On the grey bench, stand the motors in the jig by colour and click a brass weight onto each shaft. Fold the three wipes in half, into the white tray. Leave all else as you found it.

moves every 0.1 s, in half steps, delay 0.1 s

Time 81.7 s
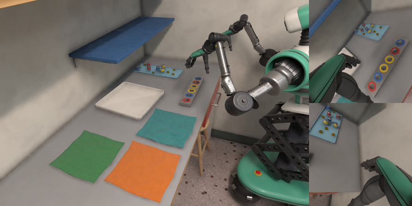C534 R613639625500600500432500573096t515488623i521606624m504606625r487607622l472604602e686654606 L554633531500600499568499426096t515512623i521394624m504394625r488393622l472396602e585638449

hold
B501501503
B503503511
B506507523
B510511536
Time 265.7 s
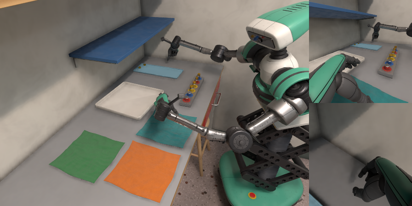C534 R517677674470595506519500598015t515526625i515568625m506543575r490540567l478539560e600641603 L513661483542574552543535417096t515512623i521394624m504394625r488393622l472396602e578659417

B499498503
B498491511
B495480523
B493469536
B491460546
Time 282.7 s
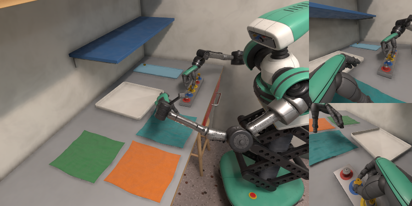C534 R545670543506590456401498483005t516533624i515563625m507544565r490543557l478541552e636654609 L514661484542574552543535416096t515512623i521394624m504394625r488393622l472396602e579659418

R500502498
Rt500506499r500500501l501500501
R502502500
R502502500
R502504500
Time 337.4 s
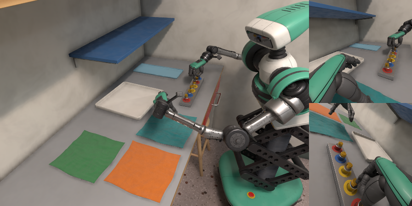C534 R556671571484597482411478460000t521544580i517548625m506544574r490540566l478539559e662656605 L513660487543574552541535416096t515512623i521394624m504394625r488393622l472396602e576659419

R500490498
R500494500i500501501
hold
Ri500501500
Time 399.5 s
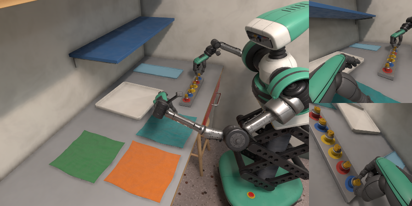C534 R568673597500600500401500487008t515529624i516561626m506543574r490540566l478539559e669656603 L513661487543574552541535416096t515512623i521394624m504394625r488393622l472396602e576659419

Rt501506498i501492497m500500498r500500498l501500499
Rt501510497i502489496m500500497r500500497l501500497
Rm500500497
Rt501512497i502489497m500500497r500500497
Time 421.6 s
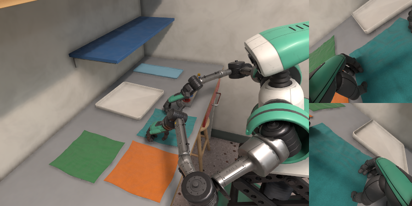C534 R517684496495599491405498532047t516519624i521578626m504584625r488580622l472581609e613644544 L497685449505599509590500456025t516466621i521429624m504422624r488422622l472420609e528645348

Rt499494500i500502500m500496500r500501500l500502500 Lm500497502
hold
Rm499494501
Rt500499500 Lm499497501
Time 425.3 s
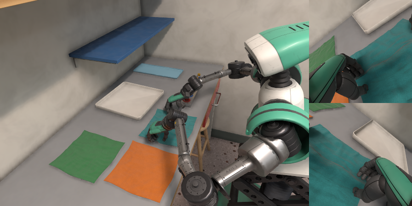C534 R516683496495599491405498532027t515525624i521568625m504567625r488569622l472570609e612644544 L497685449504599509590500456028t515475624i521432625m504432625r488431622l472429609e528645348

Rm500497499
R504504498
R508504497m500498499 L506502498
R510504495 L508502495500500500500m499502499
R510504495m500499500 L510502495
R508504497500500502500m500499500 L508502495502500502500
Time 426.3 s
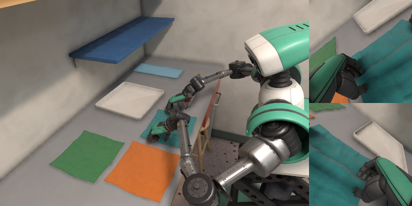C534 R518684496492599492405495532026t515526624i521568625m503567625r488569622l472570609e615644545 L499685448500599511589505456026t515473624i521432625m503433625r488431622l472429609e529646346

Rm500500501 Lt500503501
Rm501501501 L500502500
Rt500500501i500498500m501499501r500498500l501499500 Lt500501500i500502500m500501500r500502500l500502500
Rt501511497i500493498m501497499r500494500l501494500 Lt501489497i500507498m500503499r500506500l500506500
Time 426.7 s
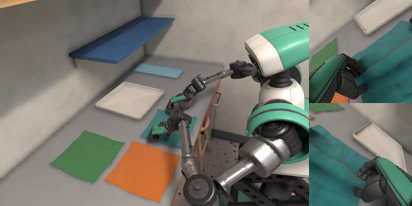C534 R518684496491599492406494532025t516527624i521568625m504567625r488568622l472570609e615644545 L499685448499599511589506456026t515473624i521432625m504432625r488431622l472429609e529646346

Rt502524492i500487496m500494497 Lt503476492i500513496m500507498r500506500
Rt502528489i500485495m500492497r500495500l500495500 Lt504469488i499516495m500508497
R500502500t501514495i500493498m500494498 Lt502480492i499510497m500506498r500503500l500503500
Rt500501500i500498500m500497500r500497500l500498500 Lt498520506i500491503m500495502r500496500l500496500
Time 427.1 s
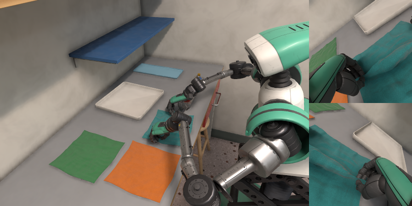C534 R518684496491599492405494532001t517544619i521559623m504563624r488563622l473564609e615644545 L499685448499599511589506456000t516454619i520441623m504440622r488437622l472435609e529646346

Rt500505499i499495500m500496500r500497500l500498500 Lt499514505i501495502m500496502r500501500l500501500
Rt500504499i499496499r500497500l500498500 Lt500507503i501499501m500498502r500503500l500503500
R502502500500500500500t501514494i499490497m500493498r500497500l500497500 Lt501487496i500508498m500504499
R502502500t500511495i500491497r500497499l500497500 Lt503476490i499513496m500507498
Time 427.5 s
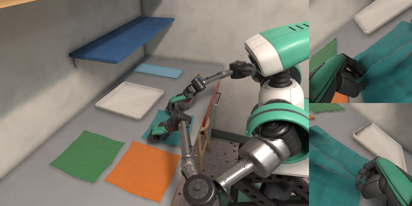C534 R518684496490599493405493532001t517544620i520558624m504562624r488560622l472561609e615644545 L499685448499599512589506456009t516462622i521439624m504437624r488439622l472437609e529646346

Rt500507498i500494499m500495499 Lt503476489i499513495m500508497r500502500l500502500
Rt499503499i500495499r500498500 Lt499514505i500496502m500498502r500497500l500497500
Rt499500501i500497500m501496500r500498500l500499500 Lt499519505i501495502
Rt499498502i500498500r500498500l500498500 Lt499522506m500495503
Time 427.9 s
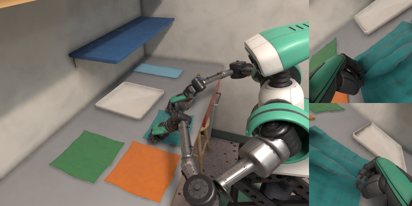C534 R518684496490599493405493532002t517543621i520558625m504561625r488557622l472559609e615644545 L499685448499599512589506456008t515463623i521439625m504439625r488438622l472436609e529646346

Rt499497502i500499500m500497500r500498500 Lt500511502i500498501m500498501
Rt499497501r500498500l500498500 Lt500507501
Rr500498500l500498500 Li500501500
R502502500500500498500t499498501l500499500 L502502500500500498500t499507501i500499500m500498500r500498500l501498500
R502502500498500494500t499496501i501502501m500501500r500503500l500503500 L502502500498500494500t499507501
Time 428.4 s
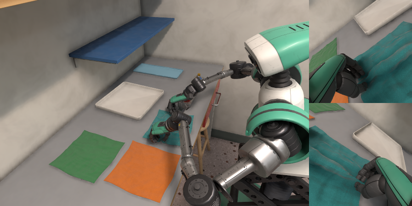C534 R518684496490599493405493532005t516539623i520557625m504560625r488554622l472556609e615644545 L499685448499599512589506456017t515470624i521437626m504437626r487437622l472435609e529646346

R504502498495500488500t499493501i501505501m500503500r500508500l500507500 L504500500495502490500t499510501i500496500m500496500r500496500l500496500
R504500500493500486500t500489501i500509501m500506500r500510500l500511500 L504500498495502488500t499510501
R504500500493500486500t500494500i500505500m500502500r500507500l500507500 L504498498495500488500t500509500i500497499m500497499r500497500l500497500
R504500500495500488500t500492500i500507500m500507501r500509500l500509500 L502498498495500488500t500507500i500497500m500496500r500497500l500497500
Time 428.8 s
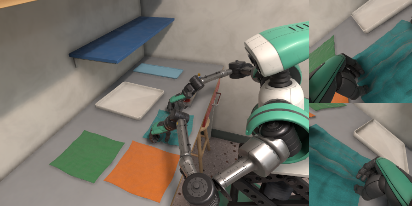C534 R519684495498599489405502532020t515529624i521565626m504565625r488564622l472566609e613643544 L499685448507599509589498455031t515479625i521433626m504433625r487433622l472431609e528645347

R504498498495500490500t500497500i500502500m500504501r500504500l500504500 L502498500495500490500t500501500i500496500m500496500r500497500l500496500
R504500498497500492500t500493500i500506500m500509500r500507500l500507500 L504498498495500492500t500498499i500496500m500494500r500496500l500496500
R504500498498500494500t500497500i500503500m500506501r500503500l500503500 L504498498t500499500i500495500m500492500r500495500l500495500
R506500498t500494500i500506500m500510501r500506500l500506500 L504500498i500496500m500493500l500496500
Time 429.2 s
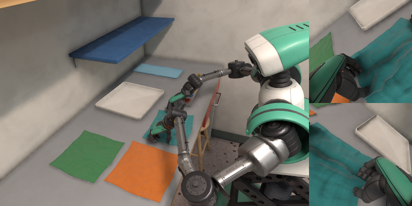C534 R520683495504599487405508532031t515523624i521570625m504570624r488571622l472573609e612643544 L500685447512599506589492455037t515480624i521429625m504427625r487428622l472426609e527645348

R506500498500500502500t500497500i500503500m500508501r500503500l500503500 L506500498502500502500t500503500i500496500m500493500r500496500l500496500
R506502498502500504500t500494500i500505500m501511501r500505500l500505500 L506500496502500504500i500497500m500494500r500497500l500497500
R506502498502500506500t500496500 L506500496502500506500
R504504500505500510500i500503500m501509501 L506502498505500510500m500499501
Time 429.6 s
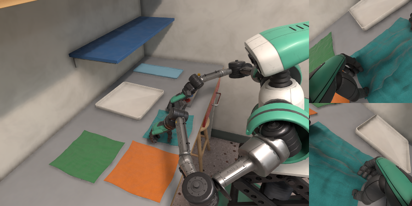C534 R521683495502599488405505532042t515518624i521575626m505577624r488576622l472578609e613643544 L501684447510599507589494455045t515482624i521424625m504420625r487424622l472422609e528645347

R504506500505500512500m500507501 L504504500505500512500m500503501
R502506500505500512500 L504506500505500512500m500504500
R502506498503500510500m499505502 L502504500505500508500m500504500
Rm499504502 L502504500502500504500
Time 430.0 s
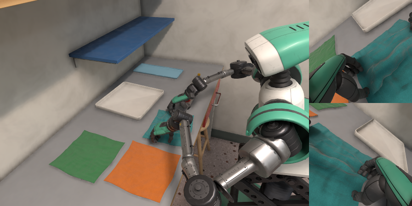C534 R522684494494599491405497532045t514517624i521576626m505579625r488577622l472578609e616644545 L502685447502599510589503455044t515482624i521424625m504423625r487424622l472422609e529646345

Rm499503502 Lm500501500
Rm500502502
Lt501501500
Rt501500500m500501501
R498504502500500494500 L498504500500500502500
R498502502497500490500t501501500i500498500m500499500r500498500l501499500 L500504500502500504500t501500500i500502500m500502500r500502500l500501500
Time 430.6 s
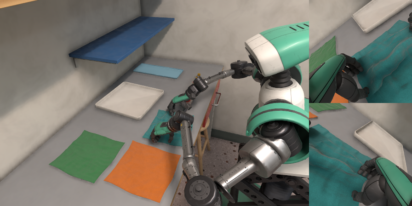C534 R522684494492599492405496532045t515517624i521576626m504579626r488577622l472578609e616644545 L502685447502599511589503455043t515482624i521424625m504424625r487424622l472422609e529646345

R496502502495500490500t501505500i500497500m500498500r500495500l501495500 L500504500502500504500t501495500i500503500r500506500l500506500
R494502502495500490500t502523496i500488498m500493499r500495500 Lt500499500i500501500m500501500r500501500l500501500
R494502502t504540486i499478494m500487497r500496500l500496500 L500504500500500502500t500496500i500503500m500501500r500503500l500504500
R494502502498500494500t499497501i500499500m500499500r500499500l499500500 Lt501480496i499511498m500506499r500504500l500504500
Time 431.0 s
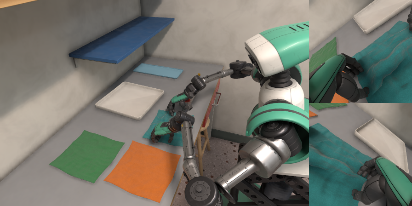C534 R521683495499599490405502532027t516530623i521568625m504576625r488572622l473574609e614644544 L502685446500599511589505455041t515482624i521426625m504426625r487427622l472425609e530646344

R494502502t498485504i500506502m500497501r500499500l500499500 L500506500502500502500t500497500i500503500m500504500r500503500l500503500
R494498502t498480507i501508503m500501502r500498500 L500504500t500498500i500502500m500501500r500502500l500502500
R494500502t499497501m500503501r500495500l500495500 L502500500500500504500t501489497i500508498m500505499r500506500l500506500
Rt501510498i500496499m500502500r500495500l500494500 Lt503472490i499518495m500509497
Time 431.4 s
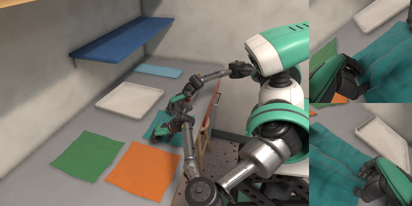C534 R520683495501599489405504532029t515525625i521569625m504568625r488570622l473573609e613644544 L502685447499599512589507455027t515472623i521432625m504429625r487430622l472428609e530646344

R496502502500500502500t500502500i500497500m500498501r500498500l500498500e498494502 L500500500502500502500t506457477i499526490m500515495
R496500502500500504500t501510498i499495499m500498501r500497500l500497500 L498500500502500502500t499512504i501494502m500498501r500501500l500501500e500494496
R496502500502500506500t499497501i500501500m500502501r500499500 L500500498502500504500t498518508i501493503m500495503r500501500l500501500
R498502500505500510500t500500501i500497501m500498501r500497500l500497500 Lt500507505i501501501m500497503r500504500l500504500
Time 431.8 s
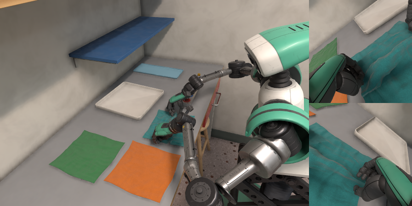C534 R519683495499599489405502532018t516533623i521565625m504566625r488566622l472568610e613643545 L502685447497599513589509455002t516456619i520441623m504438623r487436622l472434609e530646343

R500502500505500512500i500498501m500497501l500498500 L502500500500500504500t499506503i500499501r500501500l500501500
R498502500505500512500 Lt501491498i500504499m500503499r500503500l500503500
Rt501515495i500492497m500497499r500495500l500495500 L502500500502500502500t499507502i500497501m500501500r500499500l501499500
Rt503533487i499483494m500493497r500495500l500495500 Lt499508502
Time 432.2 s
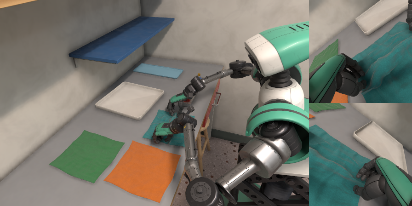C534 R518683496491599492405494532019t515529625i521563626m504563625r488563622l472565610e615643545 L502685446494599513589511455007t516461623i521440624m504437624r487438622l472437609e530646343

Rt503532486 Lt499508502
Rt501513495i500493498m500497499r500498500 Lt499507501l500499500
Rt501506498i500494498m500499500r500498500l501498500 L500502500t499507501
Rt500501500i500496499 Lt499508501
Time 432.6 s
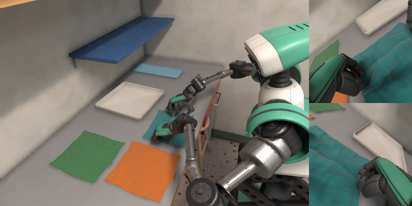C534 R518684495491599492405494532000t516545621i521558624m504560624r488558622l472561610e615644545 L502685446494599514589512455013t515465624i521438625m504437625r487437622l473435609e531646343

Rt500498501i500497500m500500501r500498500 L500498500
Rt500497502i500498500m500501501l500499500 L502490500498500498500t499509501i500499500m500499500r500499500l500499500
Rt500496502i500499500 L500482500t499510501i500498500m500498500r500497500l500498500
Rm500501501r500499500l500498500 L500476502498500496500t500505501r500498500
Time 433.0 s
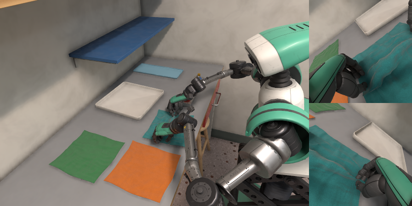C534 R518684496491599492405494532002t516542622i521557625m504560624r488556622l473559610e615644545 L502684446495599513589511455020t515472624i521437625m504437625r487437622l473434609e530645343

Rt500498501r500499500 L500478502t501501500i500496500m500496500r500496500l500496500
Rt500498501 L502482502498500494500t501497500i500498500m500498500r500498500l500498500
Rr500499500 L504488502t500501499i500494500m500495500r500495500l500495500
Rt500498500 L506492502498500496500t500499499i500499500m500499500r500499500l500499500
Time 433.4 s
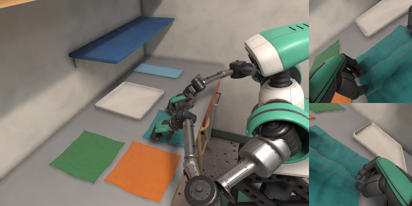C534 R518684496491599493405494532004t516540623i521557625m504560624r488555622l473557610e615644545 L502680447498599512589507455026t515474625i521434625m504433625r487433622l473431609e529644344

Rr500499500l500499500 L508494501498500496500t500505500i500494500m500495500r500494500l500494500
L508496501498500494500t500501500i500499500m500498500r500498500l500499500
Rm500500501 L506500500t500506500i500494500m500494500r500494500l500494500
L506500498498500496500t500501500i500498500m500498500r500499500l500499500
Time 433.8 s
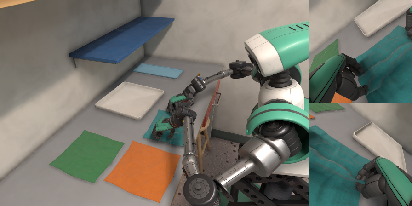C534 R518684496491599493405494532005t516539623i521557625m504560624r488554622l473556610e615644545 L504679447501599511589504455033t515477624i521429625m504429625r487428622l473427610e528644345

L506500498t500506500i500494500m500495500r500495500l500494500
L506500500t500502500i500498500m500498500r500498500l500498500
L506504500t500506500i500495500m500495500r500494500l500494500
L506506498t500502500i500498500m500497500r500497500l500497500
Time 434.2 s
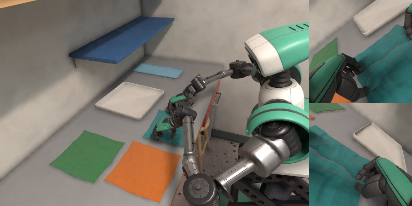C534 R518684496491599493405494532005t516538623i521557625m505560625r488554622l473556610e615644545 L505679447502599510589503455042t515481624i521424625m504425625r487424622l473422610e528644345

L504508498t500506500i500495500m500495500r500495500l500495500
L502512498t500501500i500498500m500497500r500498500l500496500
L500516500t500505500i500495500m500495500r500495500l500495499
L500516500t500507500i500494500m500494500r500494500l500495500
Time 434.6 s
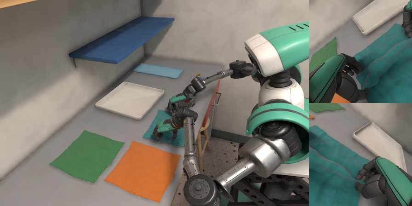C534 R518684496491599493405494532005t516538623i521557625m505560625r488554622l473556610e615644545 L506681446502599510589502455050t515486624i521420625m504420625r487420622l472416610e529645345

R502502500500500500500 L500514500
L500512500l500498500
L500512500
Rt500499501 L500510500l500498499
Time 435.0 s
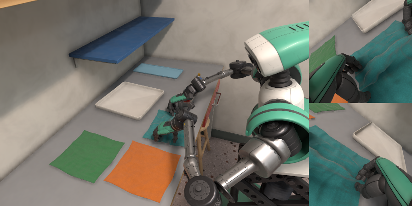C534 R518684496491599493405493532005t516538623i521557625m505560625r488554622l473556610e615644545 L506684446502599510589502455063t514492624i521415625m504414625r487414622l472412610e530646345

hold
L500502500
Lt501500500
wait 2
Lt500499500r500502500l499499499
Lt501486500i500507500m500503500r500506500l499504499
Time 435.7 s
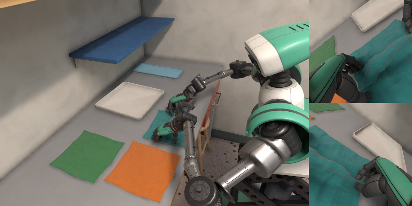C534 R518684496491599493405493532005t516538624i521557625m505560625r488554622l473556610e615644545 L506685446503599510589502455063t515493624i521415625m504414625r487414622l473414610e530646345

L500502502t502474497i499513499m500507499
Lt502466494i499517498m500509499l500503499
Lt502473494i500514498m500510499r500506500l500505499
L498500500t500490498m500509500r500510500l500509500
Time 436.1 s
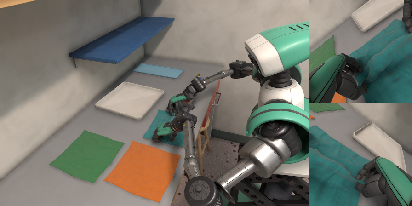C534 R518684496491599493405493532005t516538624i521557625m505560625r488554622l473556610e615644545 L506685446502599510589502455020t517462620i520431624m504423624r487421622l472419609e530646345

Lt500502501i500503500r500510500l500509500
L498500500t499510503i500497501m500502500r500503500l500503500
Lt499515504i500494502m500499501r500498500l500499500
L498500502t499520504i500489502m500495501r500493500l500493500
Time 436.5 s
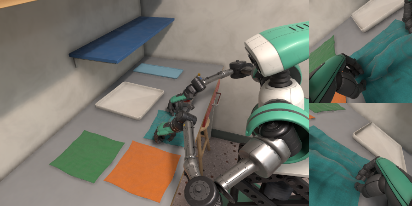C534 R518684496491599493405493532005t516538624i521557625m505560625r488554622l473556610e615644545 L505685446502599510589503455024t516469622i521432624m504428624r487428622l472426609e530646345

Lt499512502i500493501m500497501r500497499l500497500
L498502500t499510501i500494500m500497500r500498499l500498500
L498502500500500502500t499505501i500501500m500500501r500502500l500502500
Lt499505501m500501501
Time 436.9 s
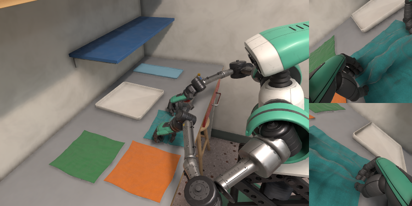C534 R518684496491599493405493532005t516538624i521557625m505560625r488554622l473556610e615644545 L505685447502599510589503455039t516479624i521424625m504425625r487424621l472422609e529646345

Lt499501500i500503500m500503500r500503500l500503500
L500504500t500490498i500505499m500503499r500505500l500505500
L498504500t502472492i500514497m500508497r500505500l500505500
Lt505455481i500523493m500512496
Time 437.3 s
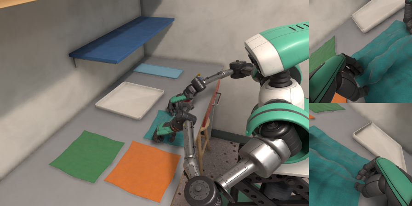C534 R518684496491599493405493532005t516538624i521557625m505560625r488554622l473556610e615644545 L505685447501599510589503455025t516470623i521431624m504429625r487429622l472427609e529646345

L496500502502500502500t506455474i499525491m500515495r500504500l500503500
Lt504473484i499518493m500512497r500506500l500506500
Lt502486493i499516495m500507499r500506500l500507500
Lt501491497i500513496m501505499r500505500l500506500
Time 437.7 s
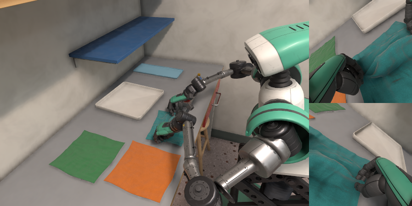C534 R518684496491599493405493532005t516538624i521557625m505560625r488554622l473556610e615644545 L504685447501599511589504455000t517447615i520438623m504438623r487436622l472433609e530646345

Lt500497500i500511498m501505500r500505500l500505500
L500502500t499502502i500507498m501503500r500504500l500504500
Lt499509505i500503500m500501501r500504500
Lt498511505i500501500r500503500l501503500
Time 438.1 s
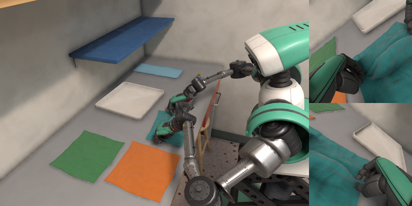C534 R518684496491599493405493532005t516538624i521557625m505560625r488554622l473556610e615644545 L504685447500599511589505455000t517450618i521441624m504439624r487441622l472439609e530646345

Lt498510505i500499501
Lt499508503
Lt499507503r500501500l500501500
hold
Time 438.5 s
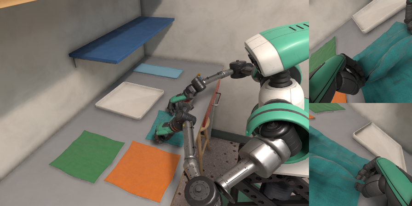C534 R518684496491599493405493532005t516538624i521557625m505560625r488554622l473556610e615644545 L504685447501599511589505455003t516458622i521440625m504439625r487443622l473441609e530646345

Lt500505502
Lt500504501i500499500r500501500l500501500
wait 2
Lm500500501
hold
Lt500503501
hold
Rt501513495i500493498m500497499 Lt501489496i500507498m500503498
Rt504531484i499484493m500492496 Lt503472486i499516494m500508496
Rt507544470i499475487m500486493 Lt507458472i499524489m501513494
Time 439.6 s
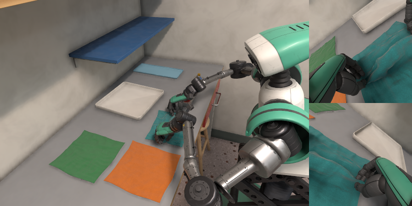C534 R518684496491599493405493532001t516542623i521556624m505559625r488554622l473556610e615644545 L504685447501599511589504455001t516458622i521443624m504440624r487444622l473442609e530646345

Rt508543468i498474486r500499500 L500502500t507462472i499523488m501513494
Rt508541469 Lt506469477i499524488
Rt509539471i498472485m501489495l500499500 Lt506470477i499525487m500512494r500501500l500501500
Rr500499500 Lm500512495r500502500l500502500
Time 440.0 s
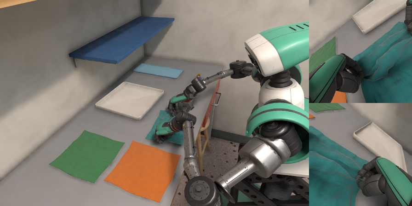C534 R519684495491599493405494532000t515548620i522556625m504556623r488554622l473556610e615644545 L504685447500599511589505455000t516445617i522443624m504443623r487444622l473442609e530646345

Rr500499500l500498500 Li498526487
Rt508538471m501488495 Lt507471478m502512495r500502500
Ll500501500
Lt507471477i498527486m501512494l500501500
